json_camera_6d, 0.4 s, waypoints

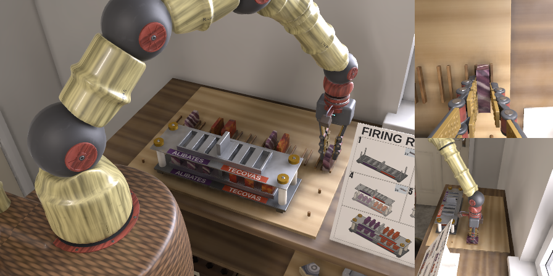R 350 39 1326, 8 77 63, 88 24 -40, 17. Base. Camera 956, -8 -77 -63
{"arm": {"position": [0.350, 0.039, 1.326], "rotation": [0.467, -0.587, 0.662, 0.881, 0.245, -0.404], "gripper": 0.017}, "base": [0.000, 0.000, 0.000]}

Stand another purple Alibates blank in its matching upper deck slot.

{"arm": {"position": [0.326, -0.014, 1.283], "rotation": [0.467, -0.587, 0.662, 0.881, 0.245, -0.404], "gripper": 0.000}, "base": [0.000, 0.000, 0.000]}
